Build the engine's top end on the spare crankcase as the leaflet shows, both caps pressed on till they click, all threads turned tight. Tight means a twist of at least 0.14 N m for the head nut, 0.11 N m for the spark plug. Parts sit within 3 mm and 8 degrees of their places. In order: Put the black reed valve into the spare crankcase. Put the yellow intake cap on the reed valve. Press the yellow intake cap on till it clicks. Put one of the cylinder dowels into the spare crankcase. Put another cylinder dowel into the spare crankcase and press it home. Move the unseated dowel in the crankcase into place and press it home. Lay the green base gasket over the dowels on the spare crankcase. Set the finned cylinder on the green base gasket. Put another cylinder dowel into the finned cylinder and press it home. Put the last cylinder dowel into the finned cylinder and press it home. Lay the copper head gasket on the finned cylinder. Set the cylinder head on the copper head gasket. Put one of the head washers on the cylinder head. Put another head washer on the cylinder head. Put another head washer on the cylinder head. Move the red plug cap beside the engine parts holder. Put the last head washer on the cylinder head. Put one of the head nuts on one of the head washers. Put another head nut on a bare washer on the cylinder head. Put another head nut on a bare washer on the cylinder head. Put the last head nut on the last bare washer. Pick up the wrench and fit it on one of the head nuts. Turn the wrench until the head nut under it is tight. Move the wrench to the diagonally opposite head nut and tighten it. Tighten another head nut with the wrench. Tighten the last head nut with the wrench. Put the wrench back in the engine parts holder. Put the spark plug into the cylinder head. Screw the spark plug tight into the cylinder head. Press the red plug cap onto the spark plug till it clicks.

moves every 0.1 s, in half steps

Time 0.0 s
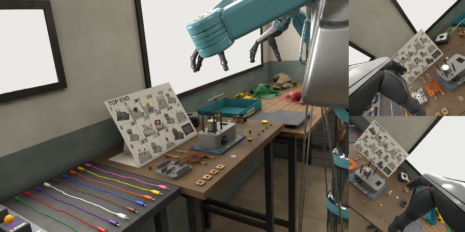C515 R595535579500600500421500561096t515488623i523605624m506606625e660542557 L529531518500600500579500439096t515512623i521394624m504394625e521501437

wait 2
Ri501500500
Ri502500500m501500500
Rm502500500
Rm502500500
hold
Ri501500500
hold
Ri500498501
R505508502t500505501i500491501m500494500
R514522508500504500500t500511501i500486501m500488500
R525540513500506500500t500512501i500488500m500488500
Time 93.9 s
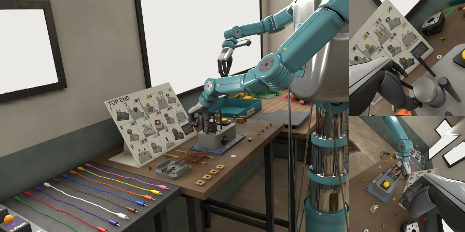C515 R558554616499600500432500427000t514544618i522544623m506547623e634500670 L516601562500600501578501438041t513493623i515416625m506456575e574536488

Rt503515491i500494497m498491495 L499538506t506494502
Rt502508495i502496499m497495498 Lt506493502
Rt501500498i503499500m496498500 Lt507492502
Rt499493501i501505502m497502502
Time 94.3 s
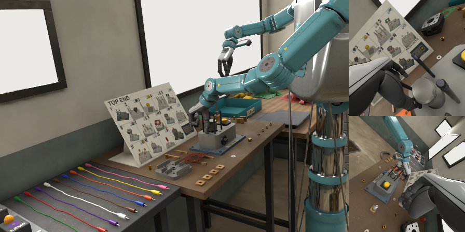C515 R558554616499600500432500427000t514542617i524545624m504547624e634500670 L516601562499600501578502437042t511493624i515416625m506456575e575536489

Rt499488503i501507502m501505503 Lt510491501
L498538499
Rt502509497i499497499m500495496 L500526496t512490501
Rt505532486i496486493m499483489 L501510492t512490501
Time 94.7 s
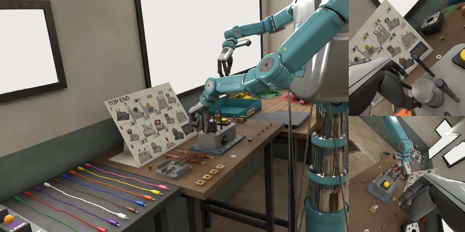C515 R557555617499600500432500427000t514539618i523547624m504548624e634500670 L517601562499600500578501437040t512491624i515416625m506456575e575536488

Rt508543474i493479487m498477483 L501492492t512490501
Rt507534478m498483487 L501474492t510492501
Rt505528482i501483490m497486490 L502460496t504496500
Rt503521487i499488494m497489493 L503460497t497503500e488488484
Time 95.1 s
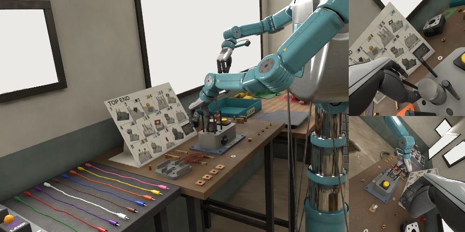C515 R557555617500600500432500427000t515544618i522547624m507547623e634500670 L517595560500600500578500438032t523483625i515416625m506456575e574536484

Rt502514491i500493497m499492496 L500474500t493507499
Rt500507495i502495499m497496498 Lt493507499
Rt499500498i503499500m498500500 Lt495505499
Rt498491502i501504501m501505503 L502500501
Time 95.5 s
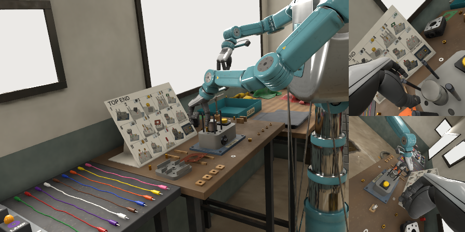C515 R557555617500600500432500427000t515543616i524547625m504546623e634500670 L517593560500600500579500438039t516490624i515416625m506456575e573535483

Rt498487504i501506502m501507504 Lt499501500
L501498498t500494500i500505500
Rt500499502i501502501m501500500 L497488492501498498500t500488500i500511500
Rt503523492i496488495m501487493 L496486481505492498500t500488500i500513500
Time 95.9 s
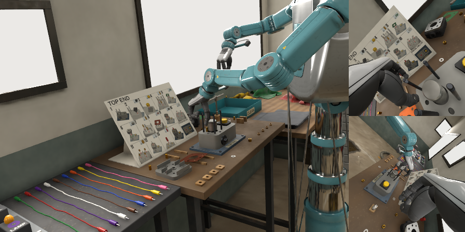C515 R557555617500600500432500427001t513535620i525551626m505550626e634500670 L517591559501600501579500439028t515483624i515423625m506456575e573535482

Rt507540478i493478488m498479485 L491496461510484498500t500490500i500512500
Rt507539475i492479487m499480485 L488510444515478496500t500499500i500502500
Rt505527482i495484490m499486489 L485514434518474495500t501484496i502517496m500500498
Rt503519487i497487493m498489492 L485518430518472495500t500499500i500503500m499500500
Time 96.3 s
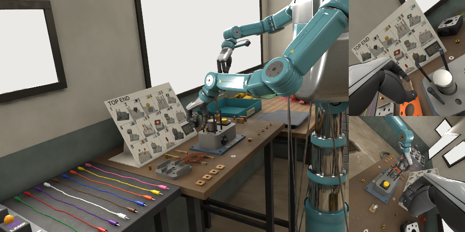C515 R557555617500600500432500427000t516548616i523547624m506544622e634500670 L514593548503599512588503453010t516472623i516437624m506456574e576538473

Rt501513491i498490495m498492495 L485518430519472496500t499498501
Rt500507494i500492497m498496498 L485518430519472496500t501489497i501510497m500500499
Rt498500498i500496499m497500501 L484518432518472495500t500502501i499498501m501500500
Rt496493502i499503502m498503503 L482520431518472495500t500503501i499496501
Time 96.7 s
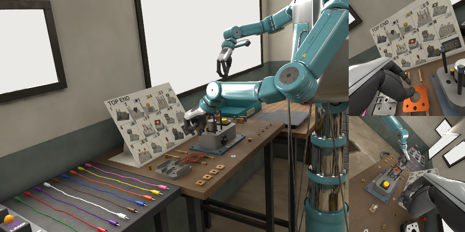C515 R557555617500600500432500427000t515547615i525546624m504543622e634500670 L511596536503597524595505470003t516467623i517441623m506456573e582541463

Rt497485504i501507502m501507504 L485520430519472496500t499507502m500500501
Rt497486504m501507504 L485518430519472496500e524506460
Ri500503501 L485518430518472495500e522504464
Rt501510497i497493498m500495497 L485518430518472495500e523504468
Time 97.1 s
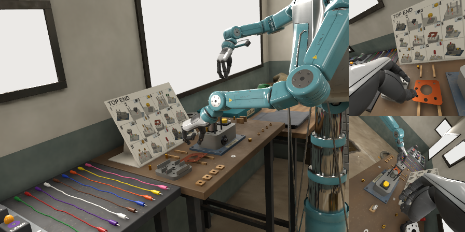C515 R557555617500600500432500427003t512533619i526553626m504550626e634500670 L507600520499592539600504493014t515473625i515433625m506456574e587543455

Rt505532486i494482492m499484489 L486518433518472495500e525504474
Rt508543475i492475486m498478483 L487516440517474497500
Rt506534479m498481486 L491514452514480498500
Rt505528483i500484491m497485490 L495510467510486498500
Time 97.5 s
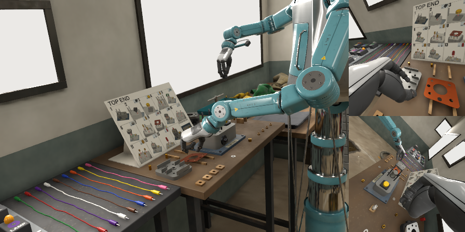C515 R557555617500600500432500427000t514543618i521546624m506546623e634500670 L505603509495587548600501509014t515474625i515433625m506456574e591543450

Rt503521487i499489494m497489493 L496504485
Rt502515491i500493497m498492495
Rt500508495i502496499m497495498
Rt500500498i503500500m496499500
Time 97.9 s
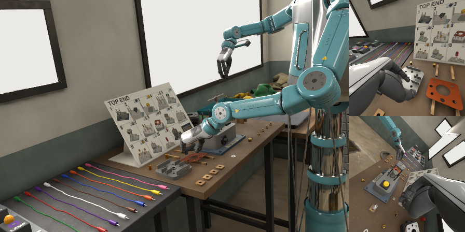C515 R557555617500600500432500427000t514543617i525546624m506547624e634500670 L505603507494587550599500512014t515474625i515433625m506456574e592543449

Rt498493501i501505502m497502502
Rt499488503i501507503m501505503 B503505496
Rt499490503i501504501m501504502 B510514487
Rt501509498i498493498m500495497 B519525477
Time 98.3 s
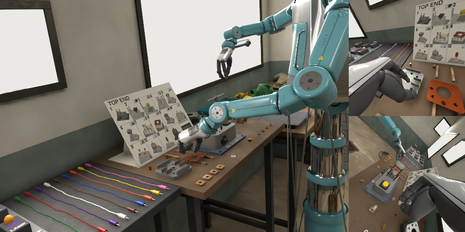C515 R556555616499600500430499429002t513533620i525550626m505551626e634500668 L501603508495587549600501509014t515474625i515433625m506456574e588544448

Rt505531486i494483492m499484489 B527535469
Rt508543474i492479487m498478483 B533542462
Rt506534478i494483489m498482486 B537545458
Rt504527483i497486492m497486490 L500500500 B538546457
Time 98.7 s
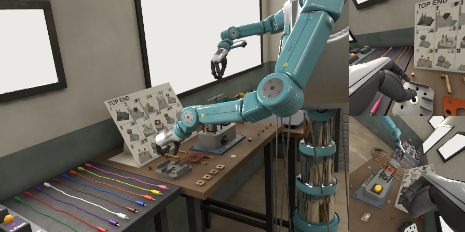C515 R549555610499600500423500436000t515544618i522545623m506546623e633500653 L483603508500587550600500499014t515474625i515433625m506456574e563544440

Rt503520487i498490495m497489493 B535544459
Rt501514491i499493497m498492495 B531540463
Rt501507495i503495499m497496499 B525532470
Rt500501499i506500501m497500501 B517522479
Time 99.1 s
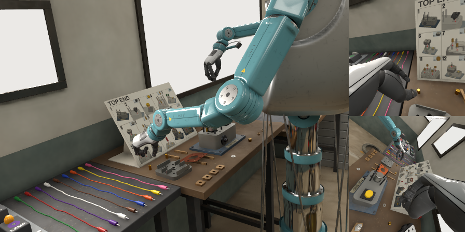C515 R540555605500600500416500446000t515543617i524546624m506547624e629500639 L463603512507587550599500487014t515474625i515433625m506456574e536543434

Rt498493501i502505502m497503503 B508511490
Rt498488503i502507502m500506503
hold
Rt502514495i498493497m499492495
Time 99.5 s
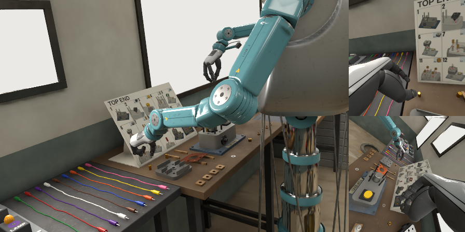C515 R541555605499600500415500447003t513533620i525550626m504552626e629500636 L462603512507587549599500486014t515474625i515433625m506456574e531543434

Rt506536482i494482491m498481487
Rt508542474i493479487m499478483
Rt506531481i495485490m499484488
Rt503524485i497487492m497487491
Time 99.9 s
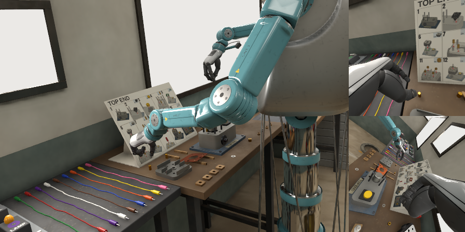C515 R540555605500600500415500447000t515545617i522546624m506546622e629500636 L462603512507587549599500486014t515474625i515433625m506456574e532543434

Rt502517489i499491495m497491494
Rt500511493i500494498m497494497
Rt498504496i500499500m497497499
Rt497496500i500504501m498501501 L500504500
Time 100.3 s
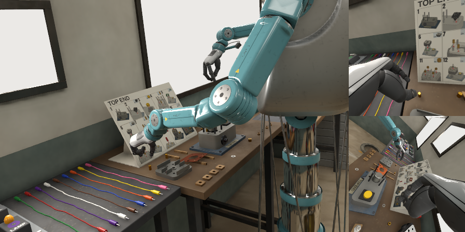C515 R540555605500600500415500447000t515546615i525546624m503545622e629500636 L462603512507587549599500486014t515474625i515433625m506456574e531543434

Rt498487504i501506503m502506504 L500520500
Rt497486505i501506503m501506504 L499534502
Ri500503502m501505503 L499540502
Rt500505499i497494499m500496498 L501534503
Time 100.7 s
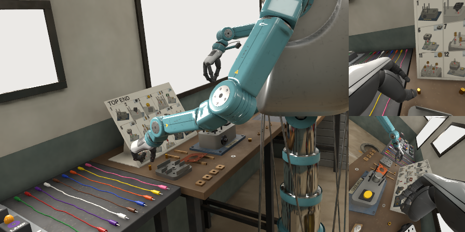C515 R540555605500600500415500447004t512533620i526553626m505551626e629500636 L462610512507587549599500486014t515474625i515433625m506456574e532544437

Rt504528488i494483492m499485490 L501520503
Rt508543474i492476486m498478483 L499506502
Ri496480487
Rt506530481i500484490m496485489
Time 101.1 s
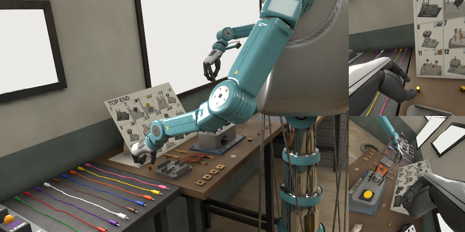C515 R540555605500600500415500447000t513544618i521544623m506547624e629500636 L462612513507587549599500486014t515474625i515433625m506456574e532545438

Rt505523487i499490495m497488492
Rt504515491i500494497m497490494 L500504504
Rt503508495i502497499m496494497 L503514512
Rt501501498i502500500m496498499 L503520517
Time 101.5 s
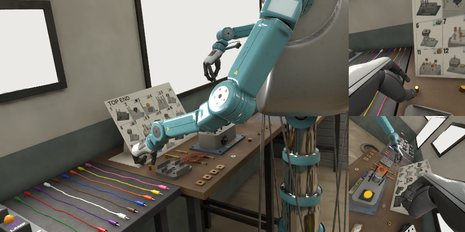C515 R540555605500600500415500447000t514543617i525544623m505548624e629500636 L462613514507587549599500486014t515474625i515433625m506456574e532545440

Rt500494501i501506502m497501501 L503522519
Rt499488503i501508503m501504503 L502522516
Rt500489503 L503520512
Rt502513495i497492497m500493495 L501514507
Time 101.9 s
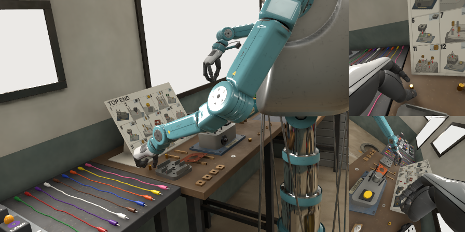C515 R540555605500600500415500447003t514534619i526552626m505551626e629500636 L463618517507587549599500486014t515474625i515433625m506456574e532546445

Rt506535482i493480490m498481487
Rt507542475i492477486m498478483
Rt505530482i495483490m498484489 L500500500t500498500
Rt503523486i497485492m497488492 Lt500494500i500505500
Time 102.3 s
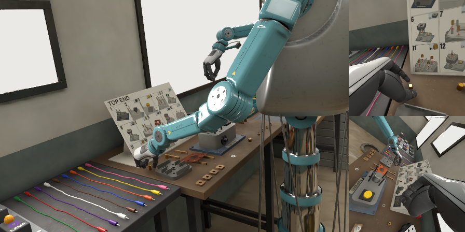C515 R540555605500600500415500447000t516547617i523548624m506545622e629500636 L462618518507587549599500486013t515473625i515433625m506456574e531546446

Rt502516490i498489495m497491495 Lt500494500
Rt500510493i500491496m497495497 Lt500494500i500505500
Rt498503497i500495499m497498500 Lt500495500i500505500
Rt497495501i499502501m498501502 Lt500495500i501505500
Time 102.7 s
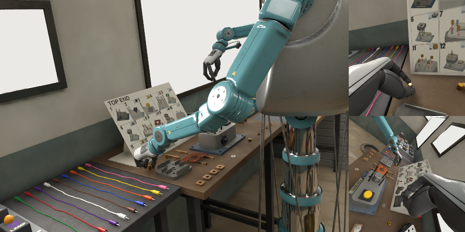C515 R540555605500600500415500447000t515548615i526546624m503544622e629500636 L463618518507587549599500486003t515466625i515439626m506456574e532546446

Rt498486504i500506502m502506504 Lt500495500i501505500
Rt498485504i501505501m502507503 Lt500495500i501506500
Lt500497499i500504499
Rt500505499i500499500m500497498 Lt501493497i501507497m500500498
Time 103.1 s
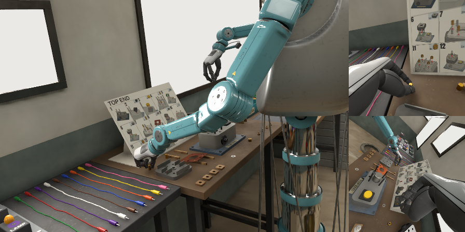C515 R540555605500600500415500447002t513533619i525549625m505551626e629500636 L463618518507587549599500486000t515464625i516443626m506456574e532546446

Rt504528488i496489494m498486491 Lt501488495i502511495m500500497
Rt507543475i493480488m498478484 Li502510496m500500497
Rt507536477m497481486 Lt501488496i502510496m500500497
Rt505529482i496489494m496485490 Lm500500497
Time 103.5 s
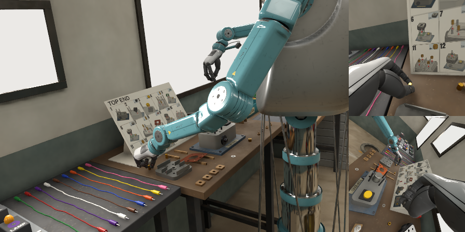C515 R540555605500600500415500447000t514544618i522544623m506547623e629500636 L463618518507587549599500486000t515463624i517443625m506456571e532546446

Rt504522486i498491495m497488492 Lm500500497
Rt502516490i500494497m498491495
Rt502509494i503495498m497495497 L500496500m500500497
Rt501502498i505500501m496498500 L500484500
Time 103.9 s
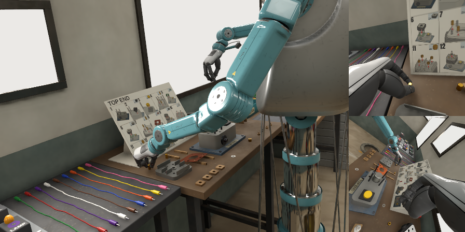C515 R540555605500600500415500447000t514544617i524545623m505548624e629500636 L463617518507587549599500486000t515463624i517443625m506456567e532546446

Rt499494501i502505503m497502502 L504472502
Rt499487503i502508503m501505503 L517470510500504500500m500500497
Rt499489503 L535476520500510500500
Rt502513495i498493497m500492495 L553478532500514500500
